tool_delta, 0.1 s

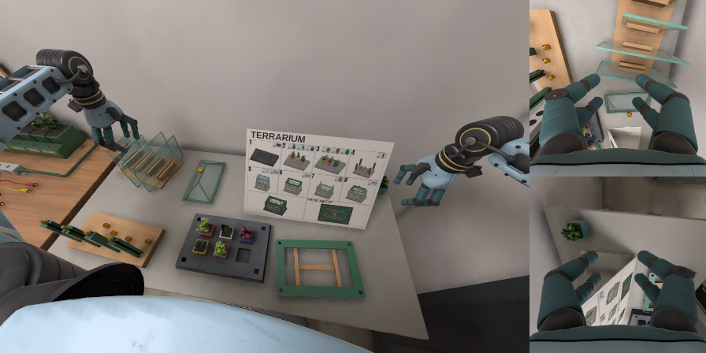R 409 463 294, -4 100 8, -7 7 -99, 51, tips 19 -34 131, 19 34 131, -19 33 131, -19 -33 131. L -439 414 448, 0 100 0, 22 0 97, 46, tips 19 31 131, 19 -31 131, -19 -30 131, -19 30 131. Base. Head 15 53. Camera 636, 0 80 60, 100 0 0

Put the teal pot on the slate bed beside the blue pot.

R516438503509497501501t500500500i500500500m500500500r500499500 L500500500500500500499t500501500i500500500m500500500r500500500 B500500500
